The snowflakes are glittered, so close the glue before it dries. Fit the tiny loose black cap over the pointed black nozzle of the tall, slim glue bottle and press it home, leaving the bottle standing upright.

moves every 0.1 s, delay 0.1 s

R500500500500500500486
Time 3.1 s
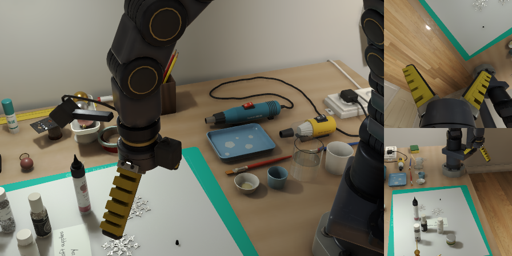C536 R487596345501600500545500589088e526523362

R502507507500499500500
R503517517500497500473
R503527528500496500500
R504533535500495500483
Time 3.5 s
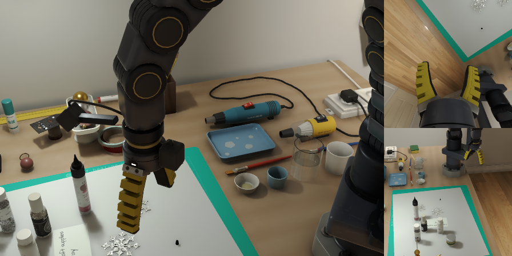C536 R488601350500600500542500591062e526524364

R505536538500494500500
R505537539500494500483
R505536539500494501500
R505537540500494501482
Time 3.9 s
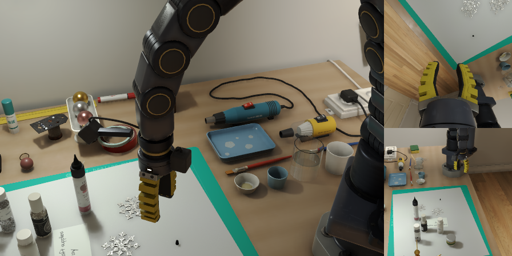C536 R490617366501600500535500594035e522530374

R505537539501493500500
R505538538501493500500
R504540535500493501500
R505543532500494501500
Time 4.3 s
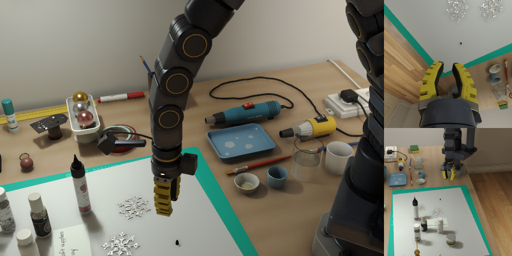C536 R493635384500600500524500597020e514542389

R503546527500496500500
R502548521500498500500
R502544513
R502535507
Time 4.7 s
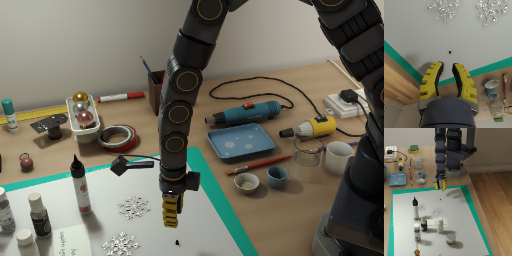C536 R494653393500600500520500598020e507554395

R501522502
hold
R499501500
hold
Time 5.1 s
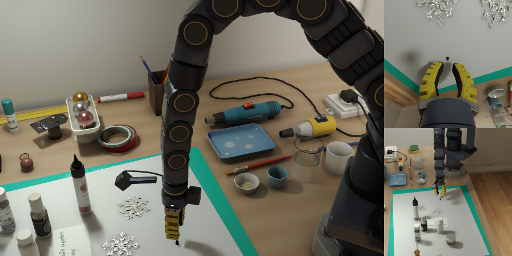C536 R494661394500600500520500598020e503562396

R500500500
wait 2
R501510499500500500489
R502519499
R502520499
R501516500
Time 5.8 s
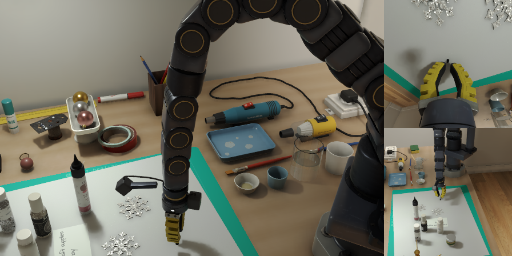C536 R495666394500600500520500598009e501568395

R500512500
R500508500
hold
hold
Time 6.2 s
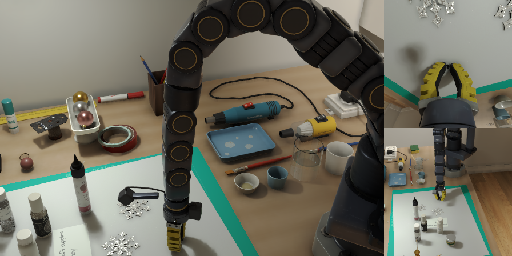C536 R495670394500600500520500598010e499571395

hold
R500500500
R500499500
hold
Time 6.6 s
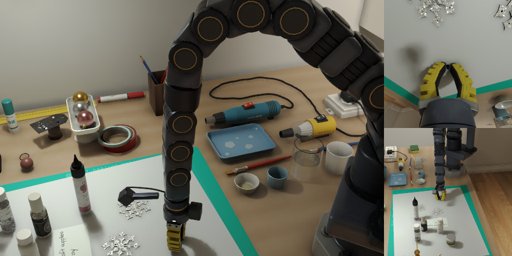C536 R495670394500600500520500598009e499571395

hold
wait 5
R500500500500500500491
hold
hold
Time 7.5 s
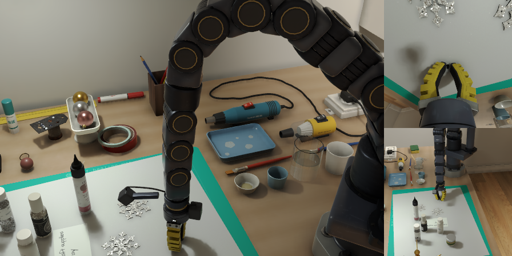C536 R495670394500600500520500598006e499571395

hold
hold
hold
R500487500
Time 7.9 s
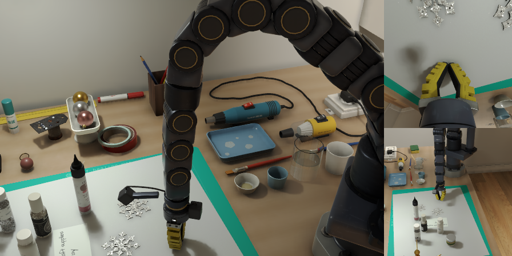C536 R495670394500600500520500598000e500571395

R499472501
R493460503
R487455506
R478456509
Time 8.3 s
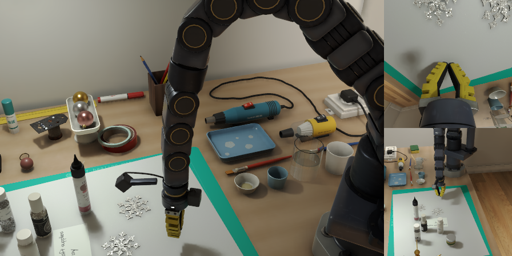C536 R493657394500600500520500598000e505557397

R470460513
R466466515
R462469516
R461470516501500500500
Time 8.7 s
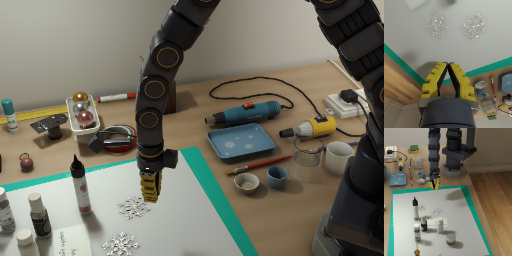C536 R480640400500600499520501598000e506548403

R462470516
R461472516
R460475517
R458484518
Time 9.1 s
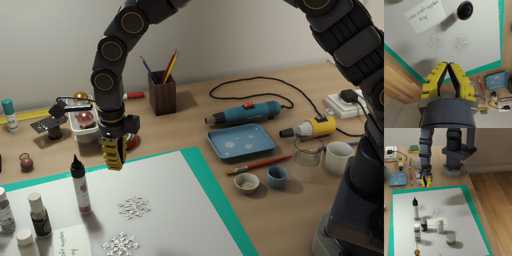C536 R463628407500600500520500598000e500547404

R458494519
R464501515
R473504511
R485503506
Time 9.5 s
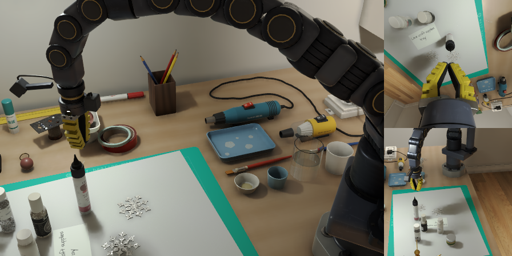C536 R448625414501600500520500598000e491555404

R494502502
hold
hold
hold
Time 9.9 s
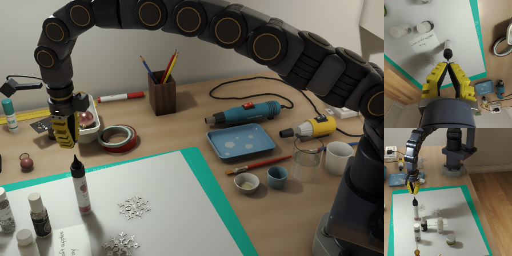C536 R444626415500600500520500598000e488560404

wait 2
R502503500
R503506500
R503507500
R501506500
R500506500
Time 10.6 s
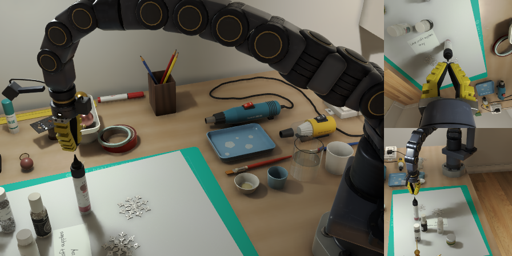C536 R445628415500600500520500598000e489560404

R500506500
R500506500
R500505500
R500505500
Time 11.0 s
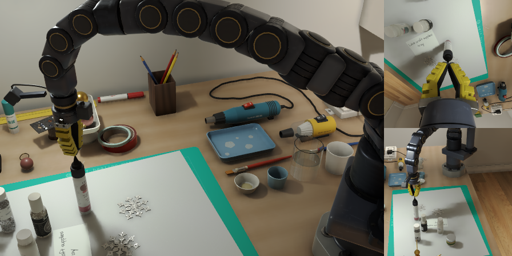C536 R445631415500600500520500598000e488561404

R500505500
hold
R500501500
hold
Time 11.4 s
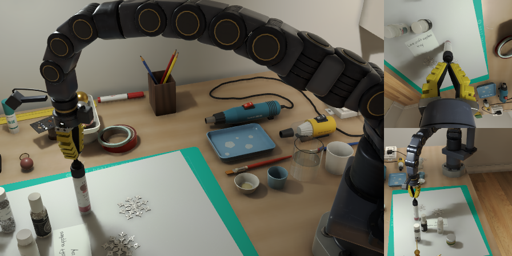C536 R445633415500600500520500598000e488562404

hold
R500502500
R500504500
R500505500
R500505500
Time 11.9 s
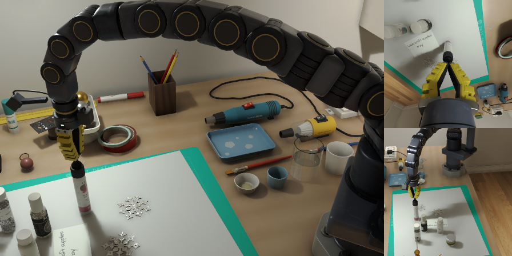C536 R445633415500600500520500598000e488563404

R501507500
R501508500
hold
hold
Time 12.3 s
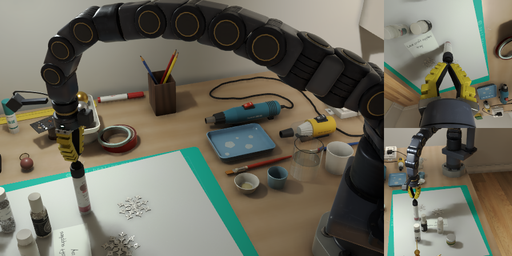C536 R445634415499600500520500598000e488563404

hold
R502508500
hold
R502508500
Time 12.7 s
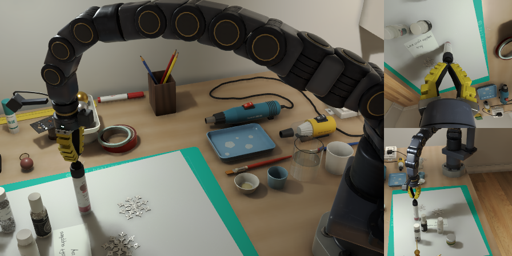C536 R445634415499600500520500598000e488563404

hold
hold
R501505499
R501501500
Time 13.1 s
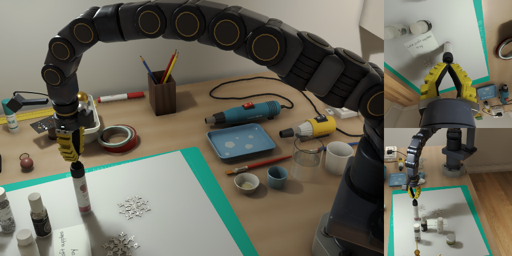C536 R445634415499600500520500598001e488563404

R501498500
R501497500
hold
R499498500
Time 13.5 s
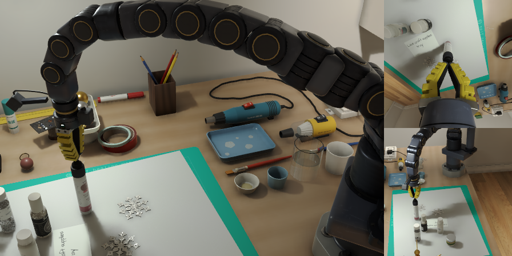C536 R445633415500600500520500598000e488562404

hold
R500499500
hold
hold
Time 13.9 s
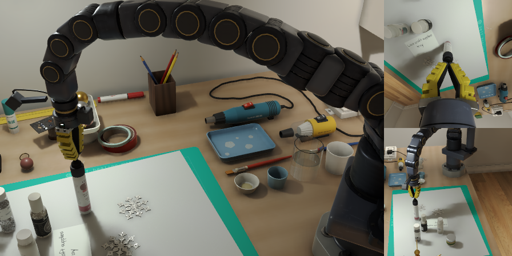C536 R445633415500600500520500598000e488562404

hold
R500502500
R500503500
hold
R500501500500500500524
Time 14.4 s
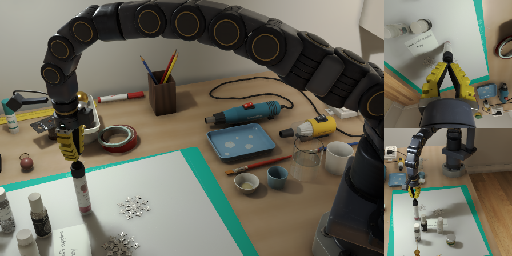C536 R445633415500600500520500598000e488563404

hold
hold
hold
R500497500500500500518
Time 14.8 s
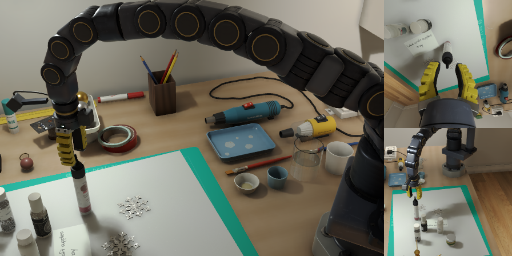C536 R445634415500600500520500598032e488563404

R501484500
R504470499500500500522
R515461497
R527460495500500500521
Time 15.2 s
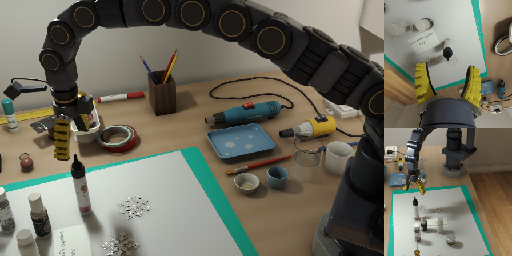C536 R447625415500600500520500598071e490558404

R529468495
R523478495
R513489497
hold
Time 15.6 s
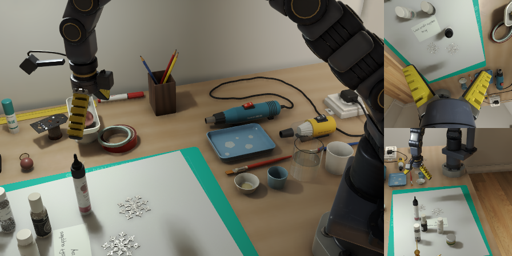C536 R457613413499600500520500598088e500543405

hold
hold
R500500500
hold
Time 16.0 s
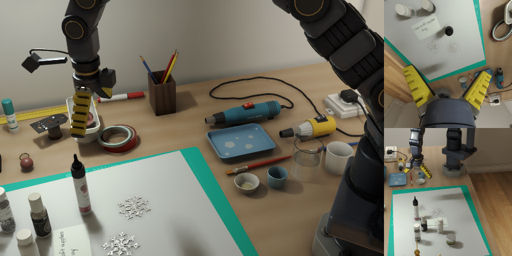C536 R458612413500600500520500598088e501542405

hold
hold
hold
hold
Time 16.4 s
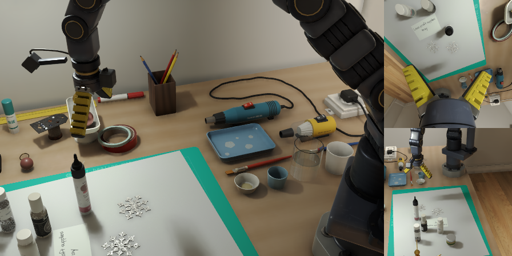C536 R458612413500600500520500598088e501542405

done
